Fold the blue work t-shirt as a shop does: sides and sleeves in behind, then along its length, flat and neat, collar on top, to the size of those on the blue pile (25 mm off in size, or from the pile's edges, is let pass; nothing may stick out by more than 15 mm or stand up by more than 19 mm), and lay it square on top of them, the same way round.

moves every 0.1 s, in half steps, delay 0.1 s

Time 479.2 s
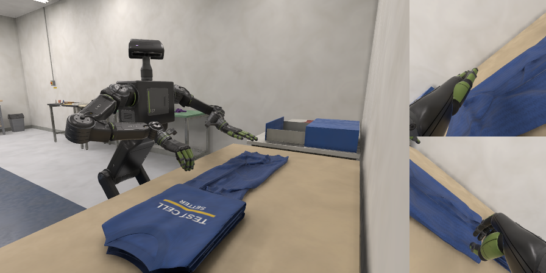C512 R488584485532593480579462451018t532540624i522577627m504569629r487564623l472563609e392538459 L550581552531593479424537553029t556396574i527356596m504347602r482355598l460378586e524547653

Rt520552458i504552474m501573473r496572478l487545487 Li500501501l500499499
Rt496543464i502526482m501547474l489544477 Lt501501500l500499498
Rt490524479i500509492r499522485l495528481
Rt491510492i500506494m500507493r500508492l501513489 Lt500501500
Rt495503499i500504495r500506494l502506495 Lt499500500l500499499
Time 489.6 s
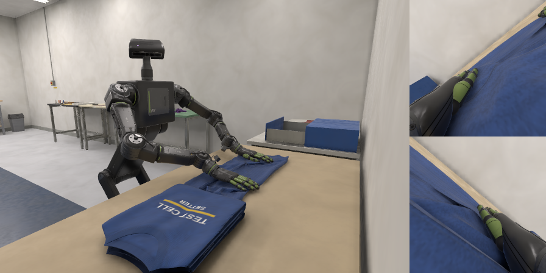C512 R541614480537590477577457453030t556604574i526644597m504653602r483645597l461621587e433560481 L575614558536590477423543548030t556396574i527357597m504347602r483355597l460377585e520555651

Rl500499500 L500508500
Rl500500499 L498502500
R498494500i501500500l500500499 L500488500
R498478500l499500499e501484487 L500474500
R498458500l499500498e501478481 L498456500
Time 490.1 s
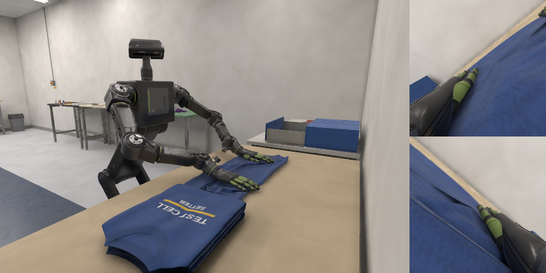C512 R541612480537590476576456453030t556604574i527644597m504653602r483645597l461621588e433560480 L575612557536590477423543548030t556396574i527357597m504347602r483355597l460377585e520555651

R499446504l499503494e501478481 L500446502
R513450526l500503496e518484498 L526450512
R529460550e536492520 L552462520
R536478563l500499501e546500534 L566478527
R536494561l499502498e545506540 L564494527
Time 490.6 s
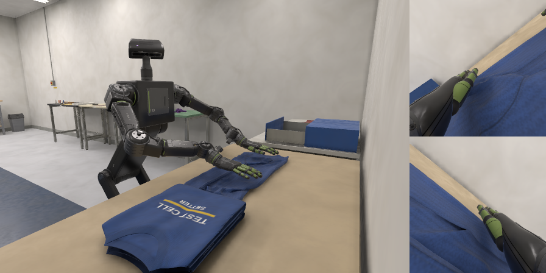C512 R547602489536590477577457452030t556604574i527644597m504653602r483645597l461620588e439556482 L585602561536590477423543548029t556396574i527357597m504347602r483355597l460377585e523547654

R536506561e545510547 L564506527
R531514556e541510550 L559514522
R518532533l500500499 L534532512
R506546509l500500499 L511548503
R501544498l500499500 L499546496
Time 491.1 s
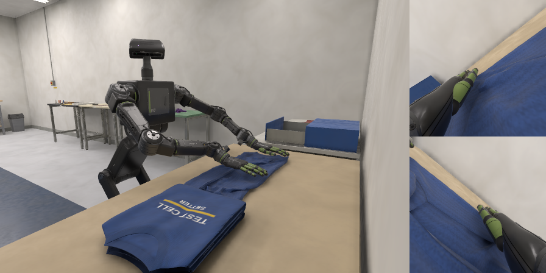C512 R554609500536590477577457452030t556604574i527644597m504653602r483645597l460621588e447560493 L597609566536590477423543548029t556396574i527357597m504347602r483355597l460377585e524549650

R501532498l500499501 L499532496
R500520498l500503497 L500520498
R498514499 L498514500
R498510499l499503496 L498508500
R498504499 L498502500
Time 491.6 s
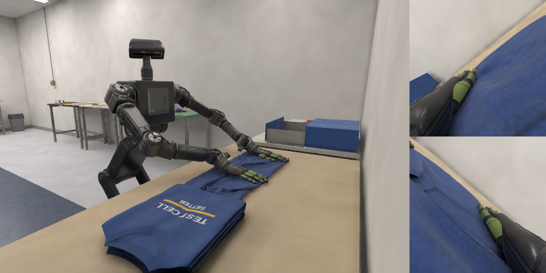C512 R555614500537590476576456453030t556604574i527644596m504653602r483645597l460623586e448562496 L597615565537590476423543547030t556396574i527357597m504347602r483354597l460377585e522553647

R498490499i499499501l500500498 L498490500
R498476499l500500498 L498474500t499500501
R498456499l499501496e503482481 L498454500
R498442500l500499500e504476476 L498438500e518458516
R498432499l500501499e502476477 L496430501
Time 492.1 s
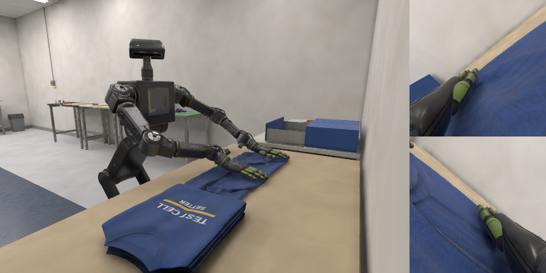C512 R555608500537590477576457452029t556604574i526643597m504653602r483645597l460622586e448560493 L598608565536590477423543547029t555396575i527357597m504347602r483355597l460377585e523550649

R498430500l500501500e503476481 L498430500
R498454499 L498454499t501500500
Rl500500499
R498498500l500499500
hold
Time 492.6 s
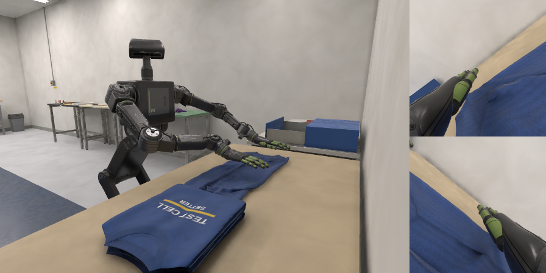C512 R555597500536590477577457452029t556604574i526643597m504653602r483645597l460623585e448556489 L598597565536590477423543547030t556396575i527357597m504347602r483355597l460377585e526542653

Lt501500500
hold
R496496499 L496496501t499500500
Lt497499500
L498496500
L498496499t499499500
hold
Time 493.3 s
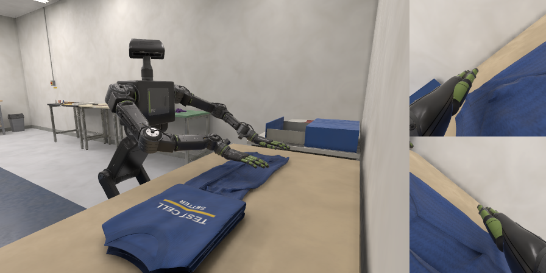C512 R554597500536590477577457452029t556604574i526643597m504653602r483645597l460622585e448556489 L598597566536590477423543547029t555396575i527357597m504347602r483355597l460377585e526542653

hold
R487498491 L494496501t498499500
R474498480 L491496504t496499500
R461498468500500498500 L485498506
R451498461 L481500507500500498500t501500500
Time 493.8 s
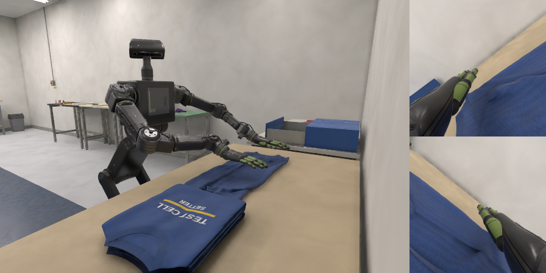C512 R552597498536590477577457452029t556604574i526643597m504653602r483645597l460622585e445556487 L597597566536590477423543547029t554395575i527357597m504347602r483355597l460377585e526542654

R441502453e448498455 L475502508t503501500
R434506449e439494453 L474506511500500498500
R434508450500500498500e438494458 L474508511
R436508452 L472512511
R437512456 L471514509500500498500
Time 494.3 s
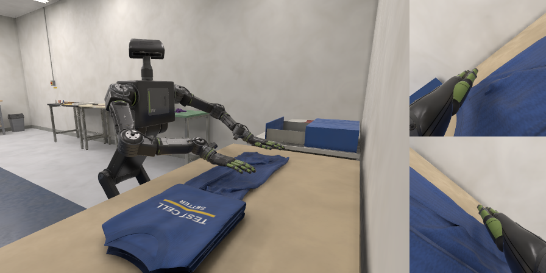C512 R535599484538589476576455453029t556604574i526643597m504653602r483645597l460622585e426555473 L590599569538590477424544547029t555396574i527357597m504347602r483355597l460377585e523544659

R439512455 L471514507
R441516461 L471518509
R444518465500500498500 L471520509
R451526469 L475524508
R461532477e469498493 L479526505
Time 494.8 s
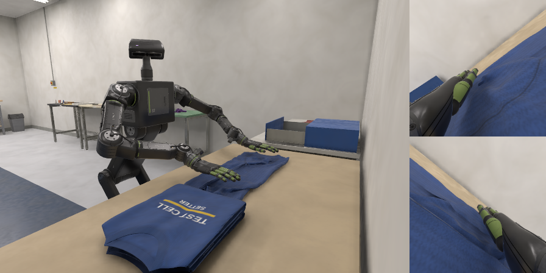C512 R519603473539589476575454453029t556604574i526643597m504653602r483645597l460622585e410555468 L583605571538589476424545547029t555396574i527357597m504347602r483355597l460377585e519547662

R471530484 L482526502
R481524490 L488520503498500500500
R489512497 L494508501
hold
R498498500
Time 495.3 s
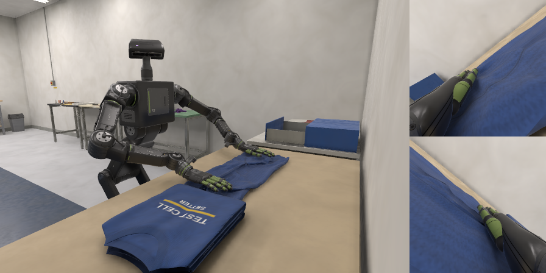C512 R513610470539589476575454453029t556604574i526643597m504653602r483645597l460622585e406555468 L580610572538589476424545547029t555396574i527357597m504347602r483355597l460377585e518550662

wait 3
L498498500
hold
hold
R500500500 L498500500
R500502500 L498502500
R498504500 L498504500
R498506500 L498506500
R498508500 L498508500
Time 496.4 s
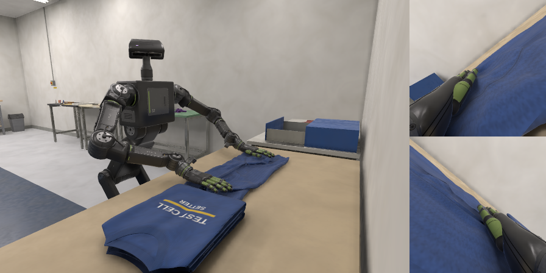C512 R514611470539589476575454453029t556604574i526643597m504653602r483645597l460622585e406556468 L580611572538589476424545547029t555396574i527357597m504347602r483355597l460377585e517551662

R498510500 L500510500
R498512500 L500510502
R498512500 L499510502
R498510500 L498508500
R498510500 L498506500
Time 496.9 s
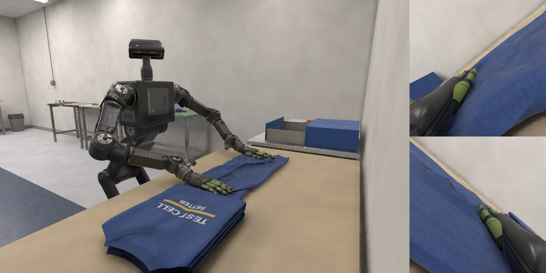C512 R514614470539589476575454453030t556604574i526644597m504653602r483645597l460622585e407557469 L580614572538589476424545547029t555396574i527357597m504347602r483355597l460377585e517553661

R498510500 L498506500
R496510501i501499501r500499501
Rl500500501 L500504500
hold
L498502500t501500500
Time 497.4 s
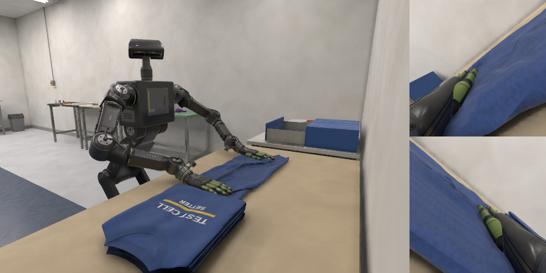C512 R514615470540588475575453453030t556604574i527644596m504654601r482645597l460623584e407558470 L580615572538589475424545547029t555396574i527357597m504347602r483355597l460377585e516554661

Rt499500500i500498502
Rm501498502 L498502500502500500500
Rr500498502 L500502502t501501500e504494499
Ri500498503 L501502504t501501501
Rt501499500m500498502l500499501 L502502508t500501501
Rt502499500 L504502509i499500500
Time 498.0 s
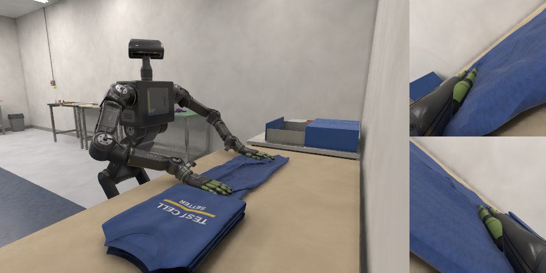C512 R514615470540588475575453453030t554604574i527644596m505654601r483645597l460623585e407558470 L580615572538589476424546547030t557396574i527357597m504347602r483355597l460377585e517553661

Ri500497503m500498503 L507502513t499500501
L508502515
Rl500499501 L508504516
L508504516t498499500
L508502516i501500500
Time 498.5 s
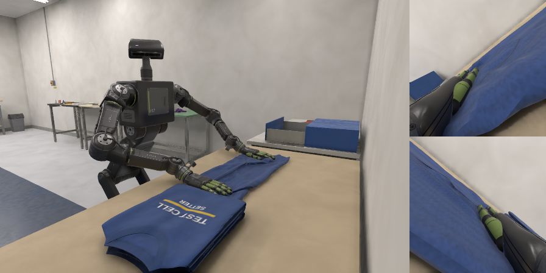C512 R514614470540588475575453453030t555604574i527644597m505654602r483645597l460623585e407558470 L582615575539589476424546547030t557397574i526357597m504347602r483355597l460377585e517552662

Rr499499502 L508502516t499500501
L508502516t497500501
L508502515
L507502511
L504504507
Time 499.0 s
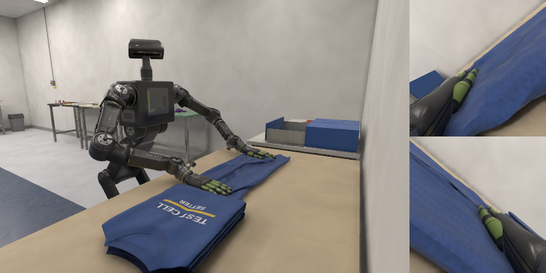C512 R514614470540588475575453453030t555604574i527643597m505654602r482645598l460623585e407558470 L584615578539589476425546547030t555396574i527356597m504347602r483355597l460377585e516551664

Ri499498502
L501502506
Rt500500501r500499501
Rt499500500i499498503
Rt497501500m500498502
